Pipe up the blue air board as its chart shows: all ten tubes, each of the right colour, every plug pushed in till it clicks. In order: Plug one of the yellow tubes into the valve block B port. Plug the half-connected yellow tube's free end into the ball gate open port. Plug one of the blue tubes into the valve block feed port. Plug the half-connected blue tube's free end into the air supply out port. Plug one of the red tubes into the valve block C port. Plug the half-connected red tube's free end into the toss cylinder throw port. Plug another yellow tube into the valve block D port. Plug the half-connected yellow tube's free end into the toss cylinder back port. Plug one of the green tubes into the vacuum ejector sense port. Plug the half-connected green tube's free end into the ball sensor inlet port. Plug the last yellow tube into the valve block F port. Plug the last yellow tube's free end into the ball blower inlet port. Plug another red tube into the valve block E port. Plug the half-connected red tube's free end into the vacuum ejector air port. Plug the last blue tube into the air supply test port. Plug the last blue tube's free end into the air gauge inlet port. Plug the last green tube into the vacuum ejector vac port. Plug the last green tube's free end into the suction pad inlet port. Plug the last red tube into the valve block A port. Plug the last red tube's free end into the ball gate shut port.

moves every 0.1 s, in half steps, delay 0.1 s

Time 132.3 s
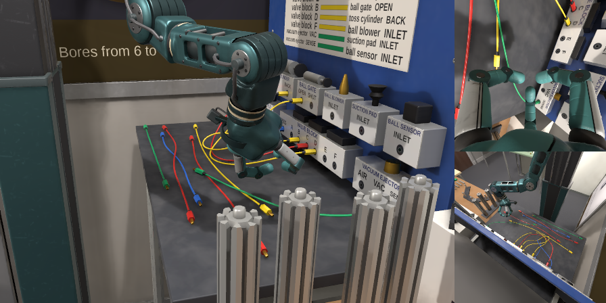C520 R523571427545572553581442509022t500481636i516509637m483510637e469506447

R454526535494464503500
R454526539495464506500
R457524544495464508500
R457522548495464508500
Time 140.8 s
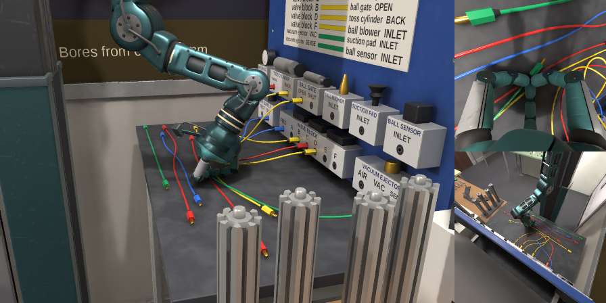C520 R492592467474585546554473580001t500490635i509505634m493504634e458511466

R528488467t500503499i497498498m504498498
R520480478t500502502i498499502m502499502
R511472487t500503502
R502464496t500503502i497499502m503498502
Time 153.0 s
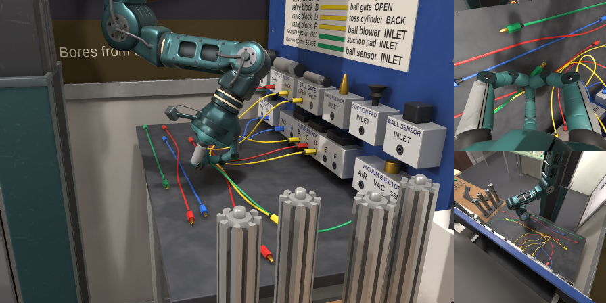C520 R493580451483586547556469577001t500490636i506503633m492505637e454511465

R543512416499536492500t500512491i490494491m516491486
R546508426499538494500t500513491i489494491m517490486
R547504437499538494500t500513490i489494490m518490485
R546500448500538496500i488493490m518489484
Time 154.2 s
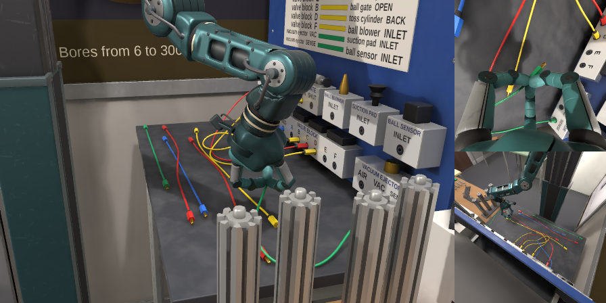C520 R523577424527584548593464510000t500490637i505503634m492505637e478502441

R548478485508536501500
R544478486508536501500
R544476486506538501500
R544474484506538501500
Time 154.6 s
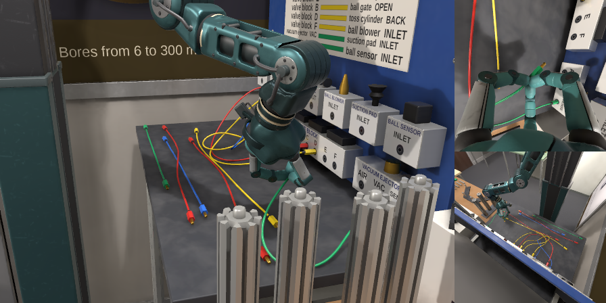C520 R533572421539582542592466482000t500490637i505503634m492505637e482499437

R542474484506536501500
R538474482506538501500
R539472478504538500500
R537470474504538500500
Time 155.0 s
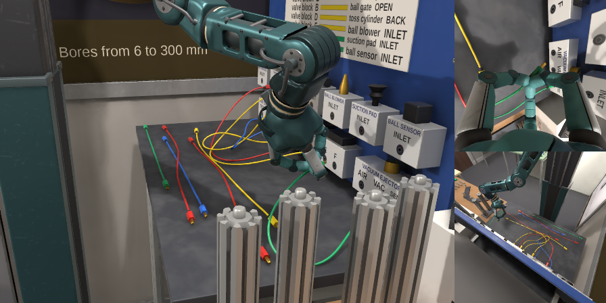C520 R542567416549581533584468456000t500490637i505503634m492505637e484497434

R537470472504538500500
R537472472504538502500
R539472472502536502500
R539474474502532502500
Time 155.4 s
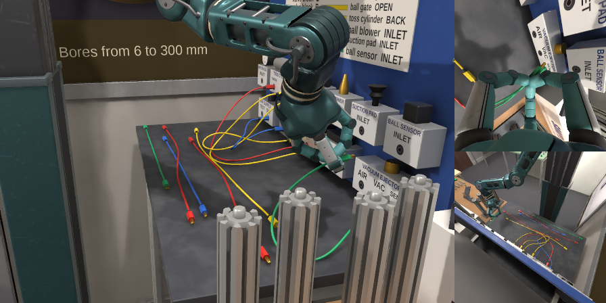C520 R550561410555581521569470434000t500490637i505503634m492505637e485495432

R538478480500528502500
R539484488500524502500
R537490496500518502500
R522494500
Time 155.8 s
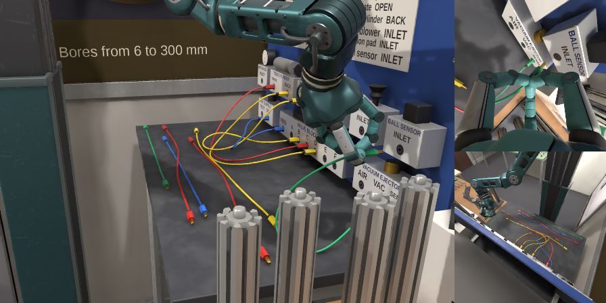C520 R558557407556582511557471423000t500490637i505503634m492505637e489493431

hold
R500500500
hold
hold
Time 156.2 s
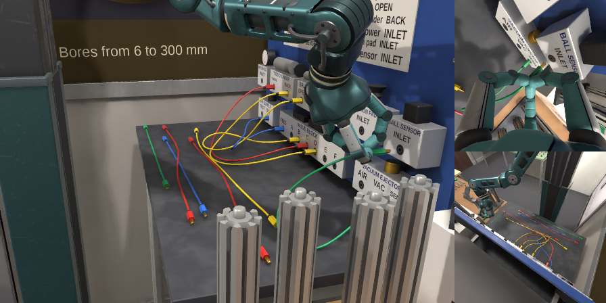C520 R559557407556582511557471423000t500490637i505503634m492505637e489492431

hold
R502500500500502500500
R514494505500502496500
R523492508501500494500
R522498504501500494500
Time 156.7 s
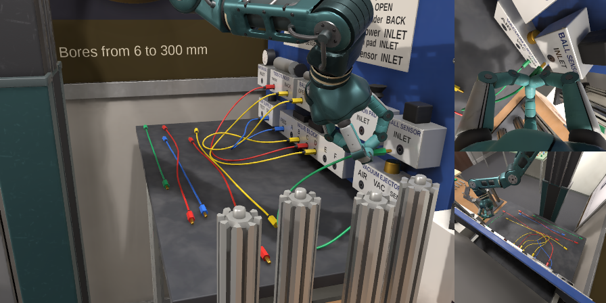C520 R561556407557581510556471422000t500490637i505503634m492505637e490492431

R516506498
R511510495
R508508497
R506500501503500488500
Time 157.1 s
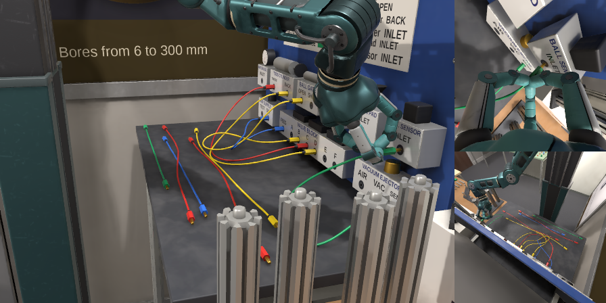C520 R564558407559580511555470422000t500490637i505503634m492505637e492489430

R506494505507500475500
R510494505507500469500t500516487i485492486m521488480
R516496504507500471500t500517486i484491484m523487478
R516498504504500480500t500519484i482489481m524486475
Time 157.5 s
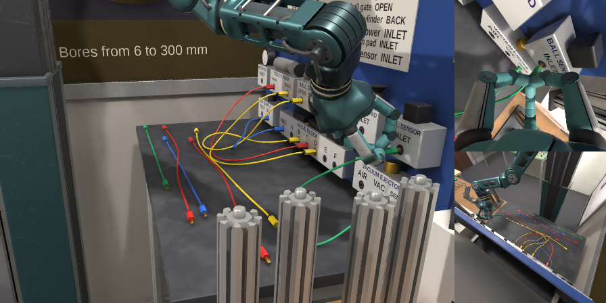C520 R565557408571569514550465421000t500491637i505503634m492505637e488492430

hold
hold
hold
hold
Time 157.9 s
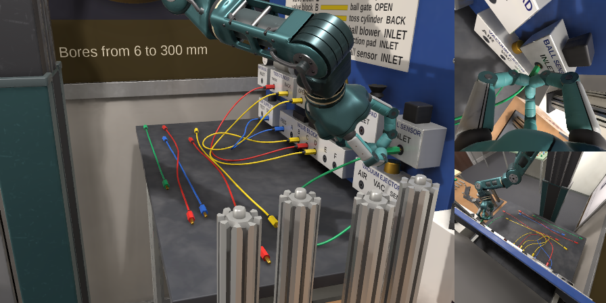C520 R566557408575565515547463420000t500491637i505503634m492505637e487493430

hold
R518496504
R524496504
R529496507
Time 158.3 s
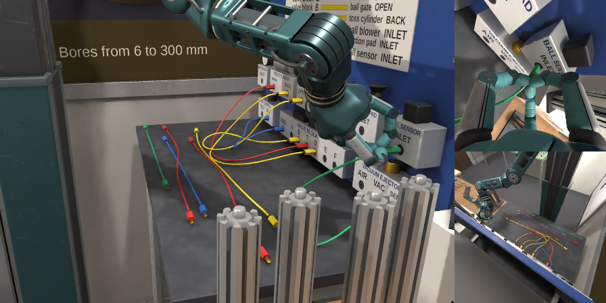C520 R566556408574565515548464420000t500491637i505503634m492505637e488492430

R533496508
R532496505
hold
hold
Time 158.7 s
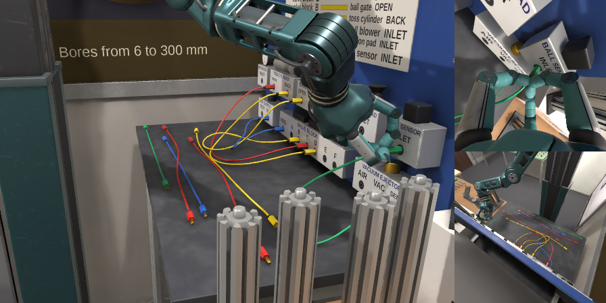C520 R567557408574565515548464420000t500491637i505503634m492505637e489492430

hold
R514498501500500498500t500518485i483490483m523487477
R504500498500502500500t500509491i491495491m514492486
R502500498t500497498i504502500m500500496
R500496500t500491500i511506503m492504500
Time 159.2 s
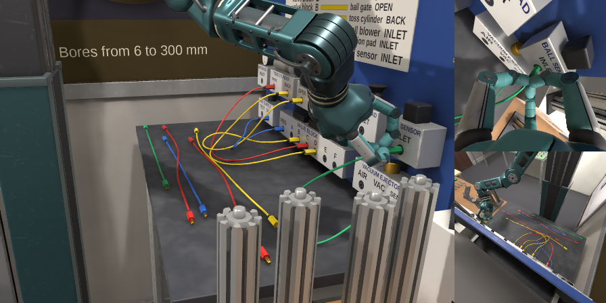C520 R567557408574565514547464419000t500490636i505503634m492505637e488492430

R496490500t500489501i512507503m491505500
R486484497i509505503m491505501
R475478493t500497500m496502500
R467476492500502500500
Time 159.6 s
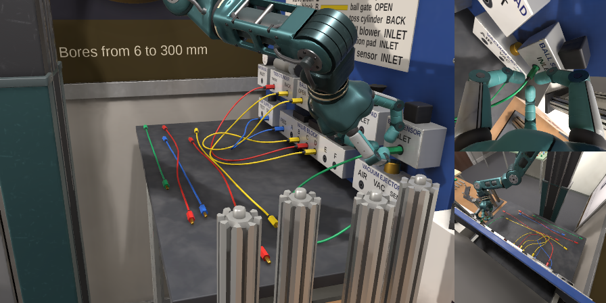C520 R566554408574565514547464419022t500480637i516509636m483510636e485495431

R460480494500512502500t500501500
R456484499500524504500t500501500
R449494509501532506500m501500500
R444506516501536506500
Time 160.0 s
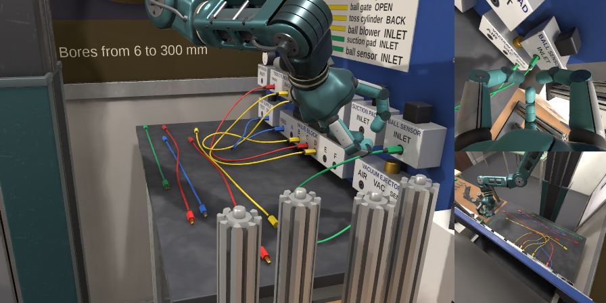C520 R557550406574567505538465415022t500481636i517510636m483510636e475502439

R443518522501538506500
R445526528501538506500
R449530531501538506500
R449532529503538506500
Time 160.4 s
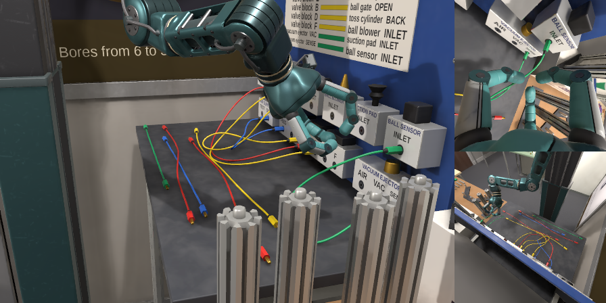C520 R545554411569571486515467407022t500481636i517510636m483510636e462509454

R451532527503538506500
R451532525501538506500
R451534525501538506500
R453538525503538506500
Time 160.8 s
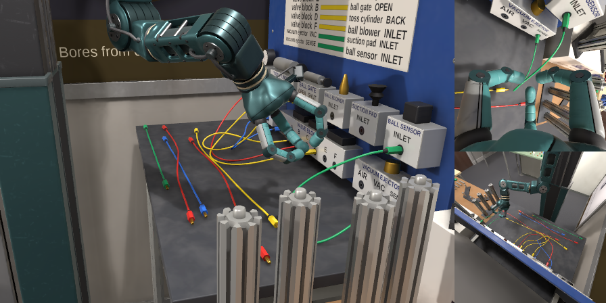C520 R534561416559574469490469405022t500481636i517510636m483510636e451511466

R453542525503538506500
R455544525503538506500
R457548524503538506500
R461550522503538506500
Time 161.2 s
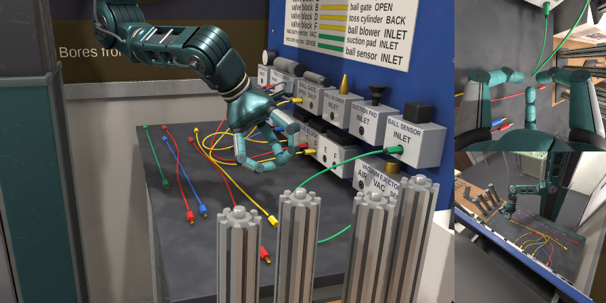C520 R524570421545578457466471411022t500481636i517510636m483510636e442510474

R468548515503534506500
R477544510504530504500
R490536501502524502500
R498528496502520502500
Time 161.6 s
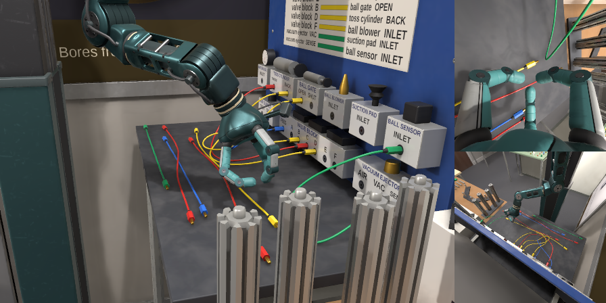C520 R517580423530581450446471421022t500481636i517510636m483510636e439510475

R501514494
R500506498
R500500500500500500500
hold
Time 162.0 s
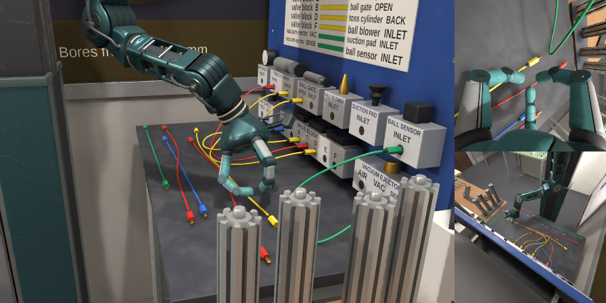C520 R517583422526581448441471424022t500481636i517510636m483510636e440510474

hold
R492490479504502498500
R490484461508502499500
R514500463508498501500
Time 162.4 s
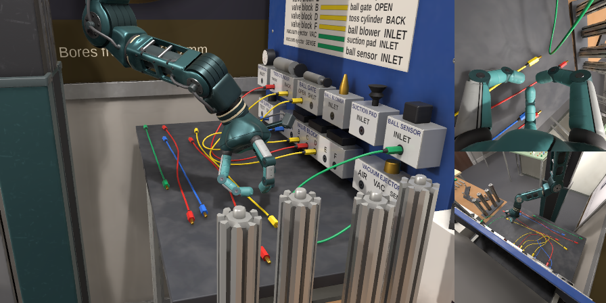C520 R516582420526582449440473425022t500481636i517510636m483510636e442510475

R540528482506494505500
R537546496503496506500
R518552502
R506544503500500502500
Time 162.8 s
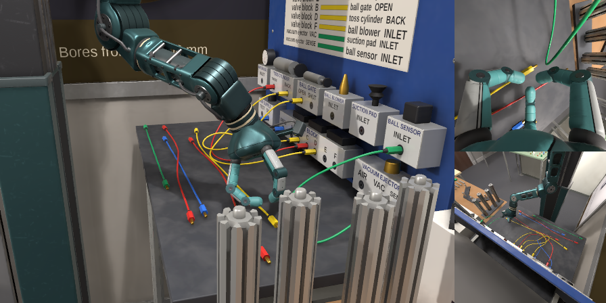C520 R522588416525585453443474422022t500481636i517510636m483510636e450511468

R500530502t500503500i498499500m502499500
R498516502t500505500i496498500m504498500
R498510502
Rt500504500i496497500m503498501
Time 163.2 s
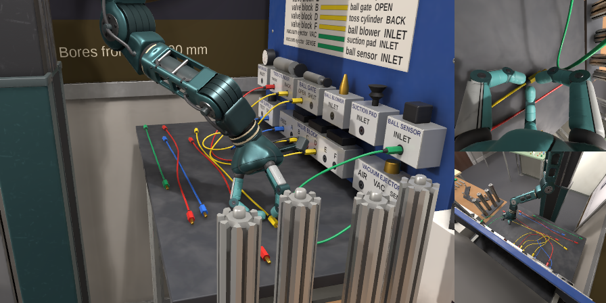C520 R522593417525585453443473422016t500484636i515508637m486508635e451511467

R502510500t500504500i496497500m503498501
R502512500i496497500
Rt500504500i500500501m503498501
Rt500499500i499500500m499500501
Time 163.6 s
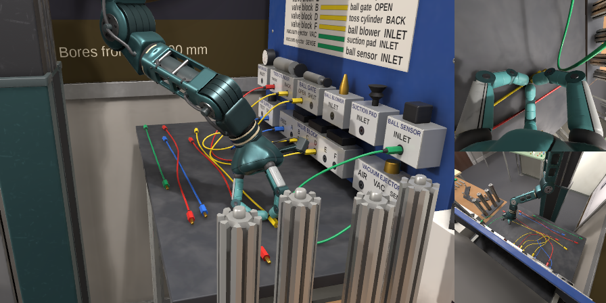C520 R522593416525585453443473422008t500488636i512507636m489506636e451511466

R500510502t500502498i495497497m503498498
R500504502t500503498m504498498
R500496502
R500482502
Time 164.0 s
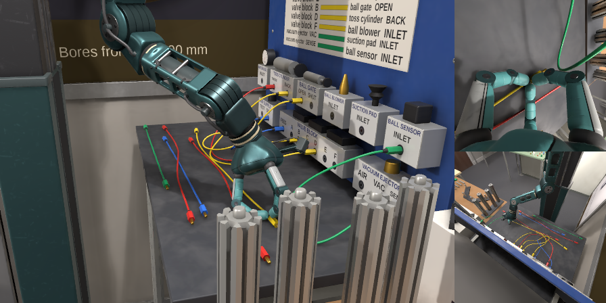C520 R522593417524585453443473422006t500489636i509505634m490506635e451511467

R500466500t500504497i497499499m504498497
R498452500t500504497i497498499m506497496
R498448500t500505497i497498499
R500464500i497498499m507496496
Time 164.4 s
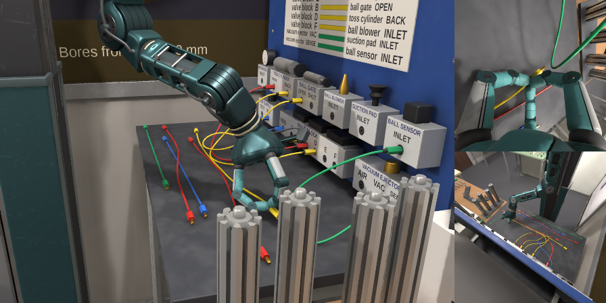C520 R522585417525585453443474422002t500490636i506503633m490506636e448511469

Rt500506497i496498498m508496495
Rt500507496i495497497m509495494
hold
Rt500508494i494496495m510494492
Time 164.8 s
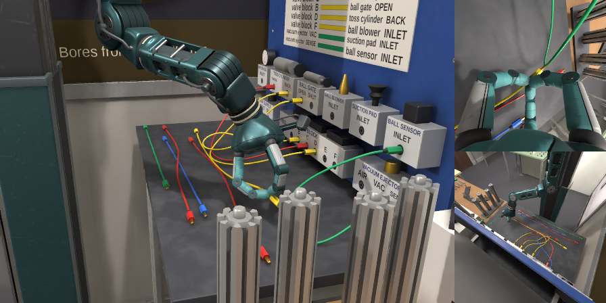C520 R522582417525585453443473422002t500490637i505503634m490506636e448511469

R498492500500496500500t500509494i493496495m511494491
R496472500498488500500m512493491
R494450497498480498500t500510493i492495494m512493490
R490436495496472496500i491495493m513492489
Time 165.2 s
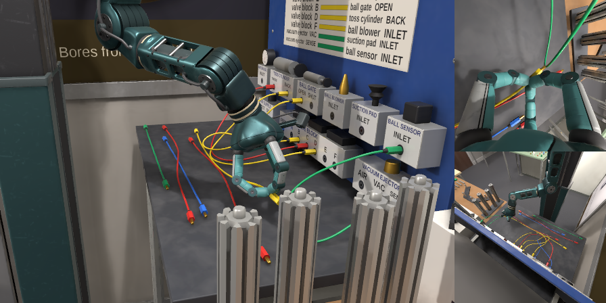C520 R522579417528584454448473419001t500490637i505503634m490506637e447511470

R490432497496468496500t500511492
R496436502496466498500t500512492i490494492m514492488
R505444507496464498500t500512491i490494491m515491487
R517454514496464496500t500513491i489494491
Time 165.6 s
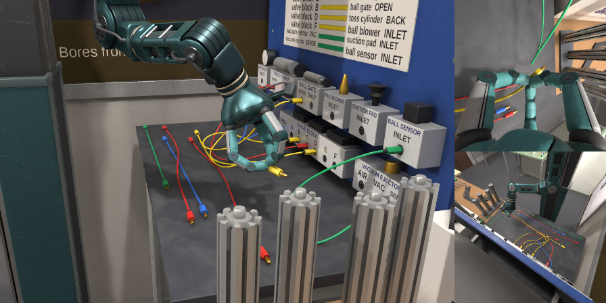C520 R521565417540582460467472410001t500490637i505503634m490506637e446511471

R526468523496464496500t500513490i488493490m516490486
R533482532498464498500t500514490i488493489m517490485
R536494538498462498500t500514489i487493488m518490484
R536506542498462498500
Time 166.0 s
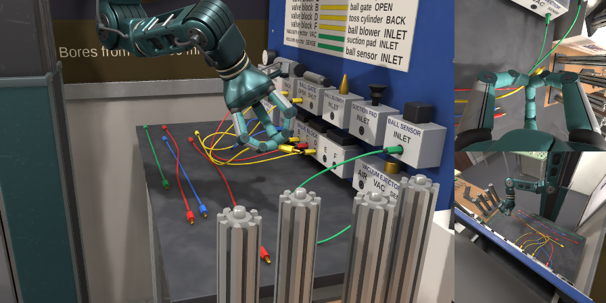C520 R527559423552580471492471405001t500490637i505503634m491505637e449511469

R533520548498464496500
R531532553498464496500
R526542557498464496500
R522548557500462496500t500516487i485491486m520489481
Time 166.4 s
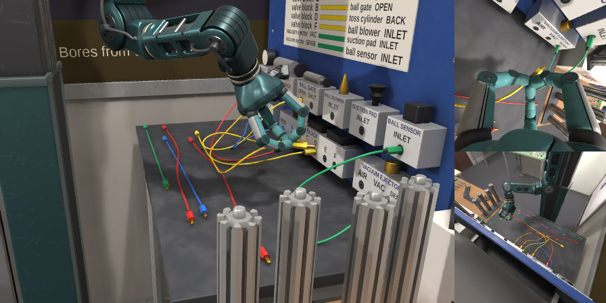C520 R534564434560578484516469406001t500490637i505503634m491505637e451511467

R518552556501462494500t500517486i484491484m521488479
R518554554501464494500t500518486i483490484
R519552550500464496500t500518485i483490483m522487478
R521546546500462496500i482490482m522487477
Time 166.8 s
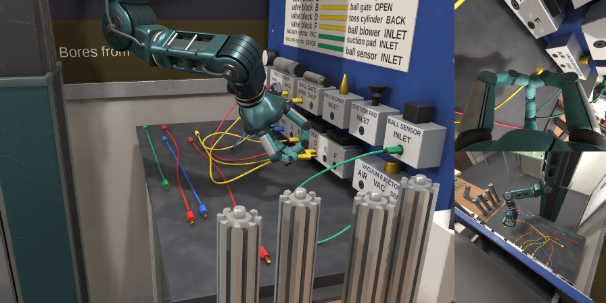C520 R539575446565576501539468414001t500490637i505503634m491505637e455511465

R522538539500464496500t500519484m523487476
R523530529500468496500i481489481
R524520521502474496500
R521510512502478498500
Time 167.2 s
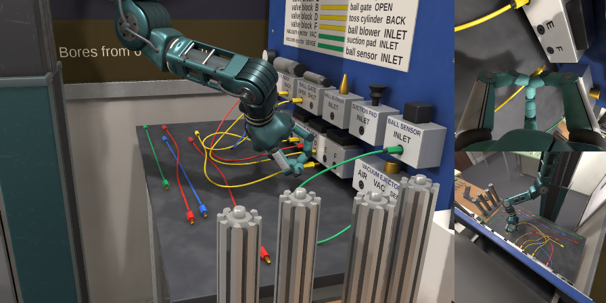C520 R543582454565574517558466426001t500490637i505503634m491505637e463510460

R515504508500484498500i482490482m523487477
Rt500516488i486492487m519489482
R502500502500498500500t500515489i487492488m518490484
hold
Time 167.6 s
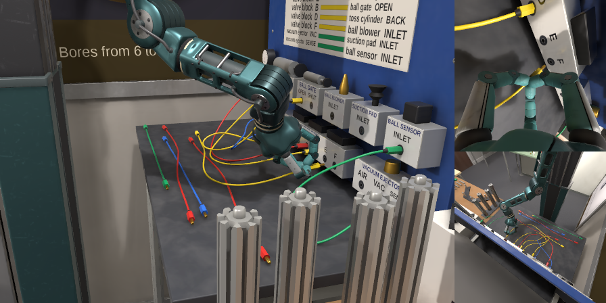C520 R546583455564573524564466432001t500490637i505503634m491505638e467509458

hold
hold
R500500498
hold
hold
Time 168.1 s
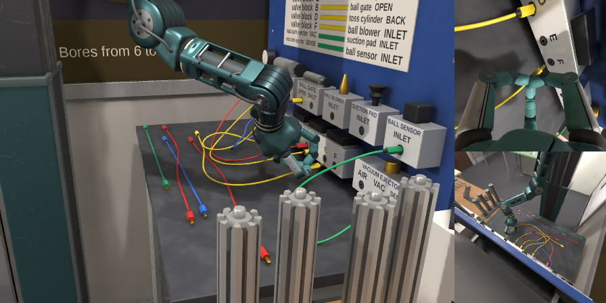C520 R546583455564573524564466432001t500490637i505503634m491505638e467509458

hold
R508496503500502502500
R517492508500506504500
R521492508497508506500
R517494506497510506500
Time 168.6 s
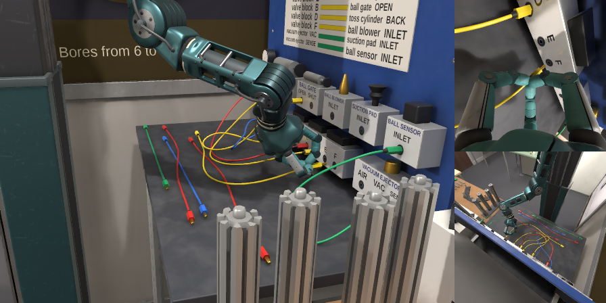C520 R548582456563574522563467430001t500490637i505503634m491505638e468509459

R514500501
R512508497
R511512495
R509508495500500498500
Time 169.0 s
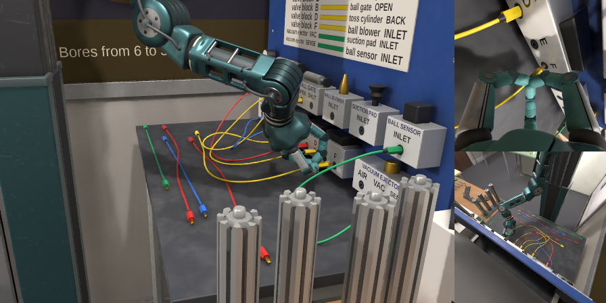C520 R551583456562576519561467428001t500490637i505503634m491505638e471508458

R506500501503500492500
R504494504504500484500
R508492505504500478500
R512494503504500478500m518489483
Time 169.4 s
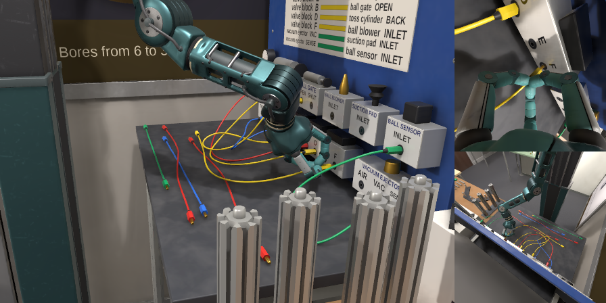C520 R552583456568571520559464427001t500490637i505503634m491505638e469508458

R512498501503500486500t500517487i484491485m520488481
R510500501t500518485i483490482m522487478
Rt500520483i481489480m524486475
hold
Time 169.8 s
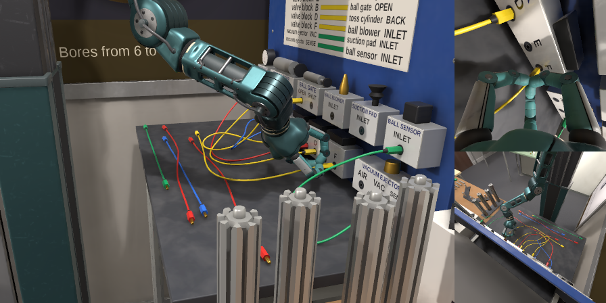C520 R553582456573565522556461427001t500490637i505503635m491505638e469508458

hold
R514496503
R522496504
R528496505
R532496505
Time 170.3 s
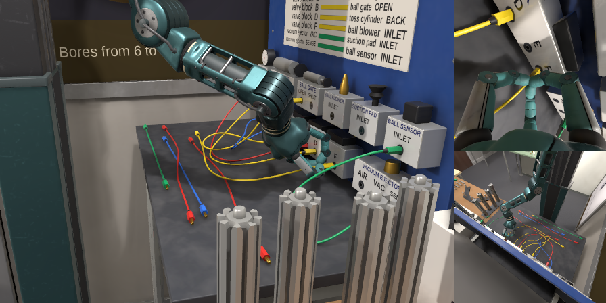C520 R554582457573565522556462427001t500490637i505503634m491505638e470508458

hold
hold
R524494502
hold
hold
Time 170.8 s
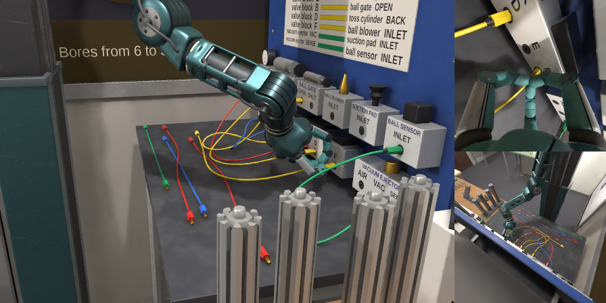C520 R555583457572566522556462426001t500490637i505503634m491505638e471508457

R512496501t500518485i483490483m522487478
R502498498500500500500t500508492i494496492m511493488
R500498498t500495498i507504500m498501496
R498496500t500490500i512507502m493504499
R494490499t500490501m492505500
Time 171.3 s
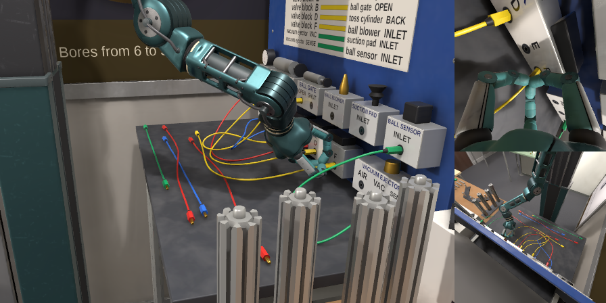C520 R555583457572566522556462427003t500489635i506504633m490506635e470508458

R484486496t500493501m492504502
R475480493t500498500m497502501
R466474494500498500500
R453468505498488502500t500501500
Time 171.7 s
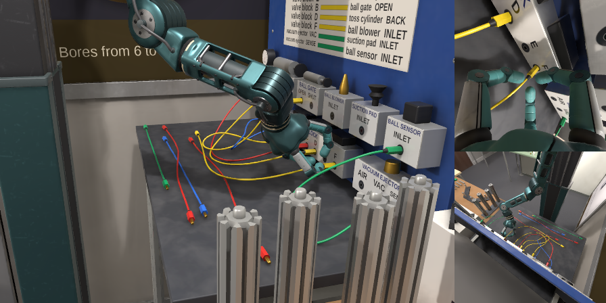C520 R551579456572566522556462427022t500480637i516509636m483510637e464509460

R440464520498476504500
R431460543496470502500m501500500
R431460561496468502500
R432460577496468502500
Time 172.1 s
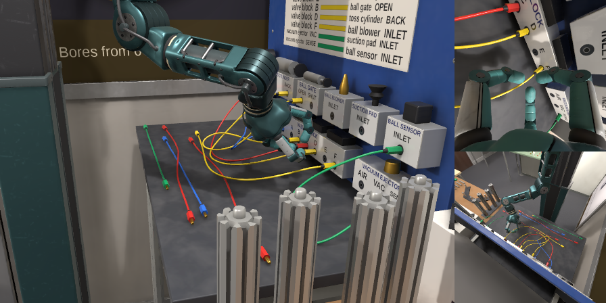C520 R538571462567567532568462438022t500481637i517510636m483510637e454511465

R437464584496470504500
R441466586496472504500
R443468587496472502500
R442472588496472502500
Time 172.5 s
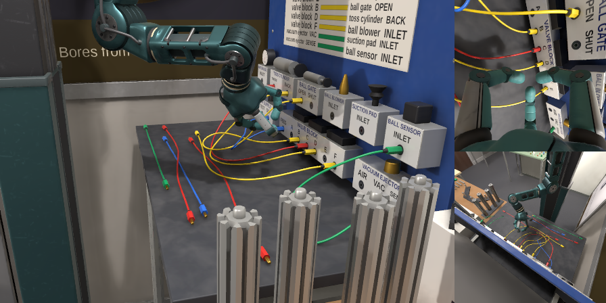C520 R525563480557570542581461455021t500481637i517510636m483510637e442511470

R442474588496472504500
R444474591495474506500
R444476591495476506500
R444480593495476506500
